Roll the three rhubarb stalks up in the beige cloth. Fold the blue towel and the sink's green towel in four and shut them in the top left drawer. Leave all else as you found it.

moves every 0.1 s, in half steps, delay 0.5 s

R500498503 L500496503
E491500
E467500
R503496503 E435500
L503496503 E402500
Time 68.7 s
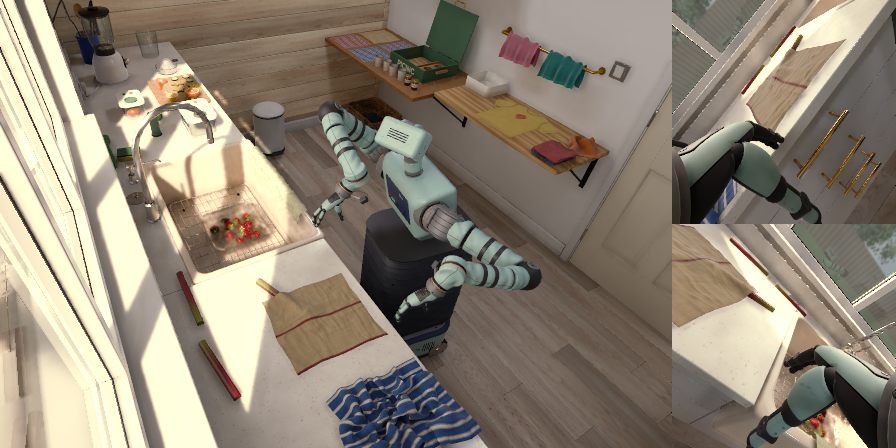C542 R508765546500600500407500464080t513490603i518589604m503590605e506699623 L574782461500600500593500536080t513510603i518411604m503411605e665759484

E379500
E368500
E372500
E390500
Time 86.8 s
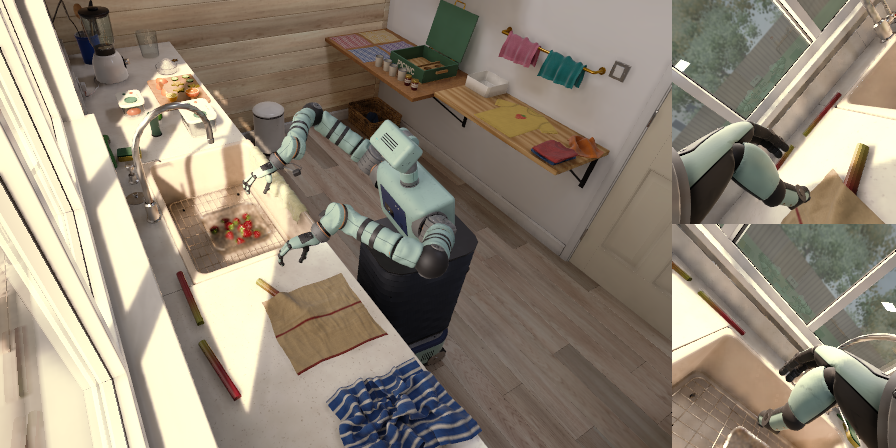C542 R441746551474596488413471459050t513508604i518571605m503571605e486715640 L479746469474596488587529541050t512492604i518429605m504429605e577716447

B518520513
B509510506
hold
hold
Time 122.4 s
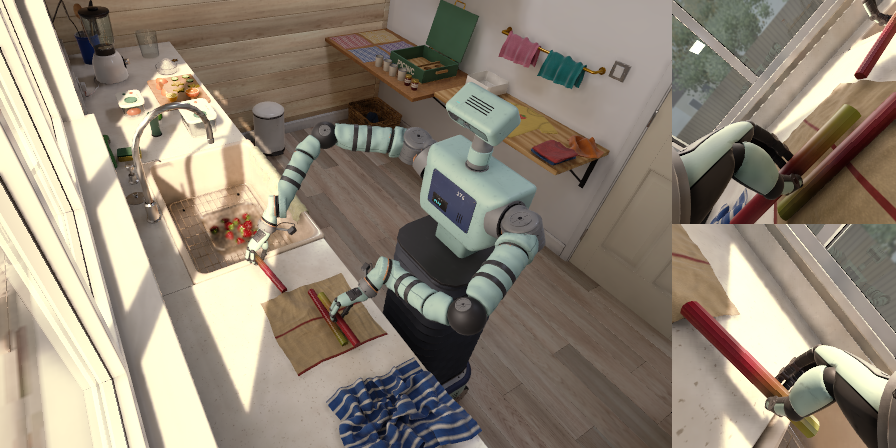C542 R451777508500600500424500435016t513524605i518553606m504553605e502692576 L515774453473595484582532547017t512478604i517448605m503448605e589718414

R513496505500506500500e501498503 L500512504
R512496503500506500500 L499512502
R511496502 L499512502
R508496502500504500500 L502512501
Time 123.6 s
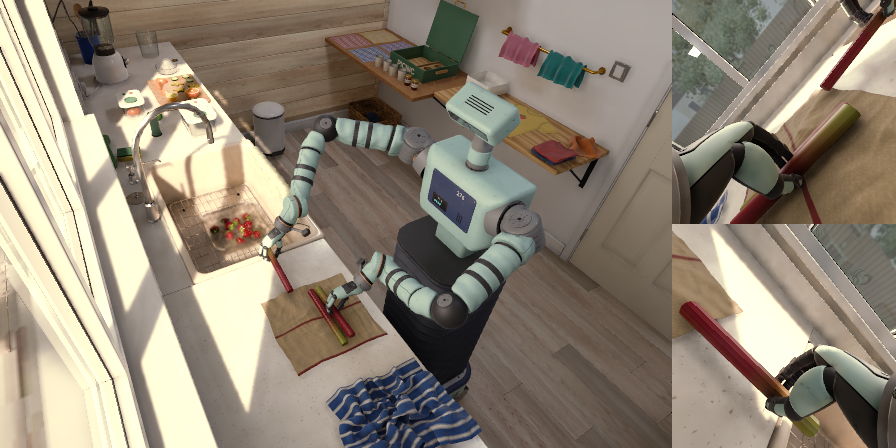C542 R460777511500600500414500449016t512524605i518553606m504553605e503691581 L513782463472595484582532547017t512478605i517448605m503448605e584725422

hold
R504494498
hold
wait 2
L503498499t500493499i500504499m501503499
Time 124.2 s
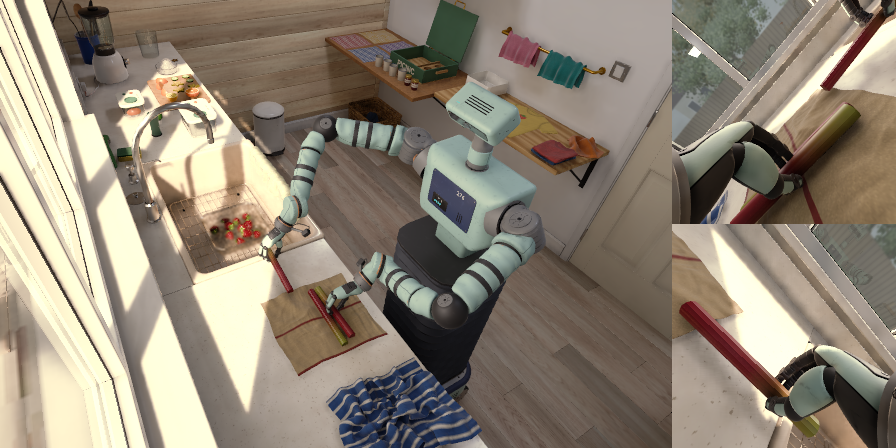C542 R460777511500600500414500449016t512524605i518553606m504553605e503691581 L513782463472595484582532547017t512478605i517448605m503448605e585725421

Lt499500500i500501500m500501500
Lt500501500i500499500m500499500
Lt500501500i500498500m500498500
Lt500501500i500497500m500497500
Lt500503500i500494500m500494500
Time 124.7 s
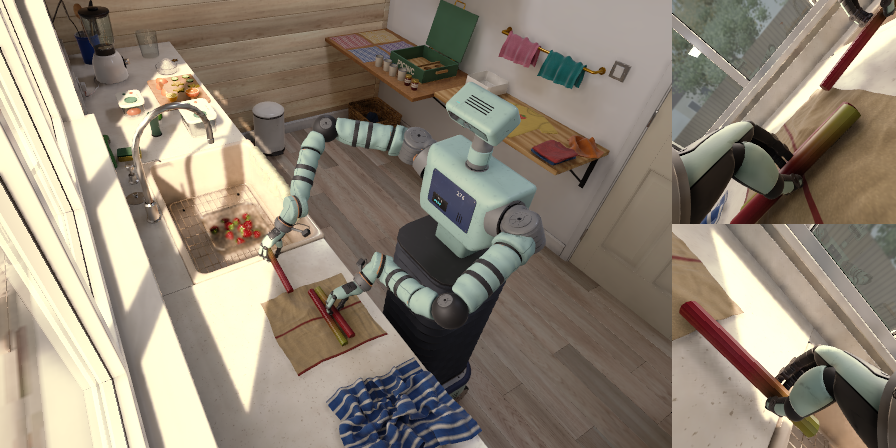C542 R460777511500600500414500449016t512524605i518553606m504553605e503691581 L513782463472595484582532547017t512478605i517448605m503448605e585725421

Lt501506500i500491500m500491500
Lt501504500
hold
hold
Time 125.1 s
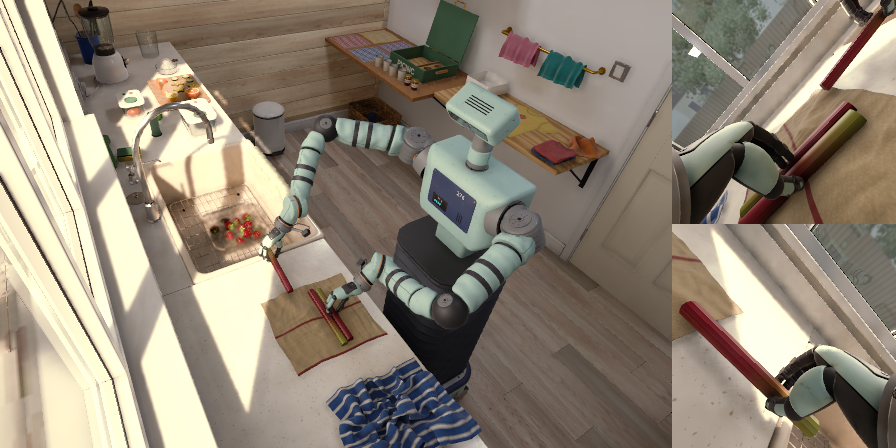C542 R460777511500600500414500449016t512524605i518553606m504553605e503691581 L513782463472595484582532547021t512480605i517446605m503446605e585725421

hold
hold
hold
hold
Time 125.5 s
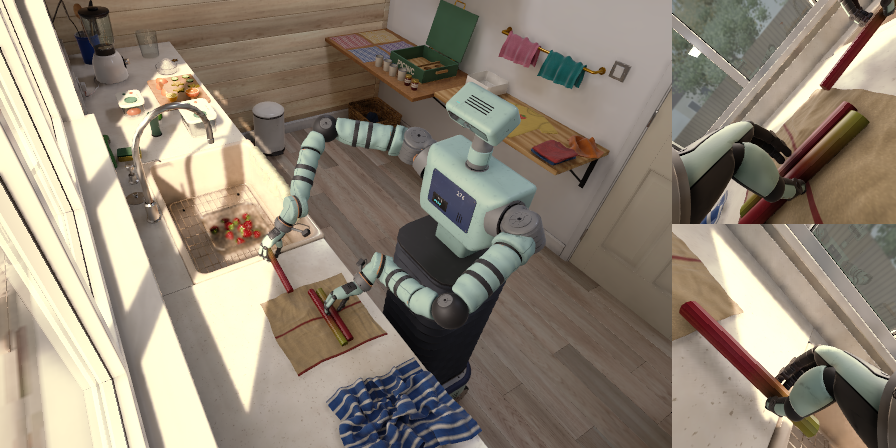C542 R460777511500600500414500449016t512524605i518553606m504553605e503691581 L513782463472595484582532547034t512484605i518437605m503437605e585725421

L505480499
L508466498
L511464497e500478488
L512466496
L519476488503500499500
L531486479505500499500
L546490467509502496500
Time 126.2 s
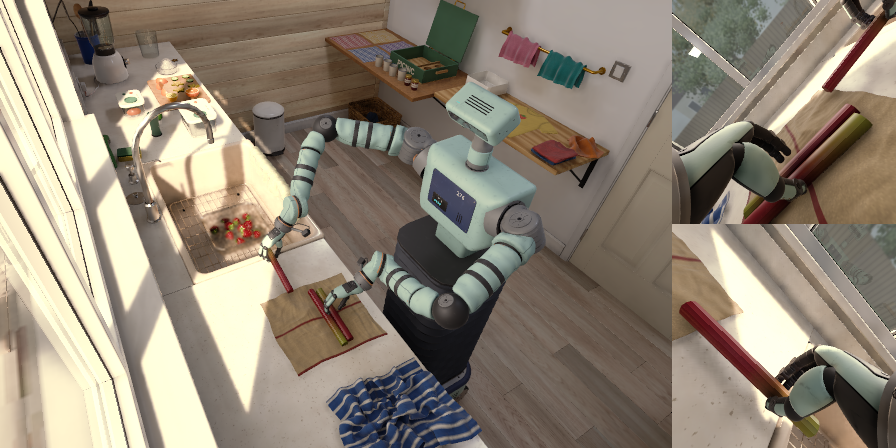C542 R460777511500600500414500449016t512524605i518553606m504553605e503691581 L513779462472595484582532547034t512484605i518437605m503437605e585724420

L557490455515502495500e556474445
L568492445519500492500e572466438
L575494437522500490500e586462437
L578494435522502490500e601458439
